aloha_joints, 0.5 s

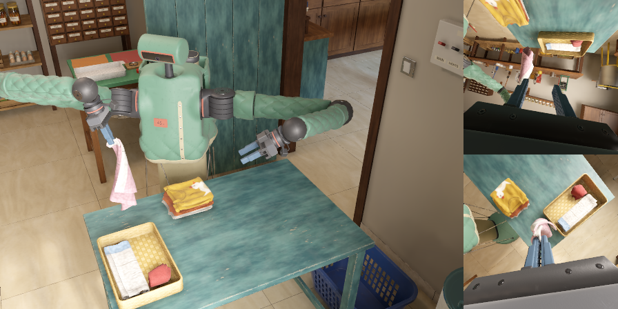R joints 130 54 -100 121 -55 79 -22, 588 -149 413, 6 31 -95, 100 -3 5, 4. L joints 92 81 -73 116 144 -63 -52, 627 338 370, 11 -87 -47, 99 12 0, 48. Torso joints 564. Base. Camera 2047 321 1282, -84 -2 -54, -1 100 -1
[1.601, 1.415, -1.280, 2.026, 2.515, -1.102, -0.900, 0.44, 2.268, 0.936, -1.753, 2.106, -0.961, 1.379, -0.386, 0.04, 0.564, 0.000, 0.000, 0.000]

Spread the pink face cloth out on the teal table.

[1.600, 1.416, -1.281, 2.028, 2.515, -1.100, -0.901, 0.44, 2.338, 0.821, -1.745, 1.977, -0.818, 1.369, -0.051, 0.00, 0.566, 0.000, 0.000, 0.000]
